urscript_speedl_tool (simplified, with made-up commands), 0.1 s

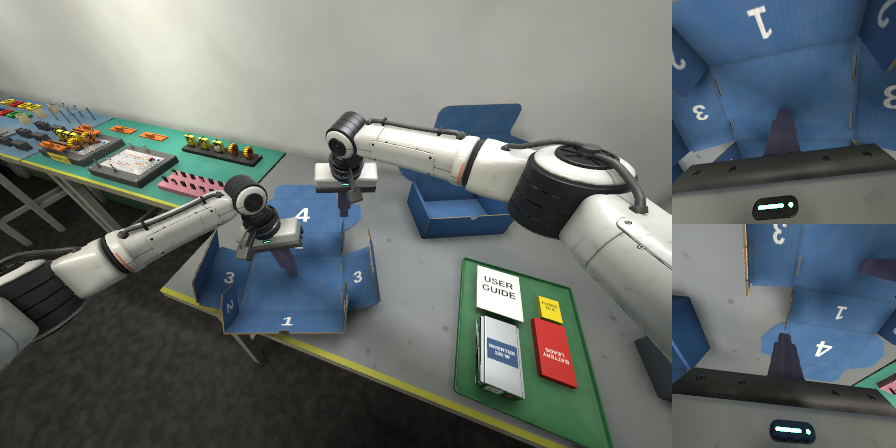R 21 458 475, 0 96 27, -100 0 -1, 0. L -111 546 347, 21 98 0, -98 21 -1, 0. Base. Head 0 47. Camera 561, 0 73 68, 100 0 0

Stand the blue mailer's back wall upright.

right: speedl(in_tool([-0.021, -0.003, 0.065, 0.00, -0.08, -0.02]), a=5)
right: rq_move(255)
left: speedl(in_tool([0.000, 0.000, 0.000, 0.00, 0.00, 0.00]), a=5)
left: rq_move(255)
set_base([0.000, 0.000, 0.00])
set_head([0.00, 0.00])
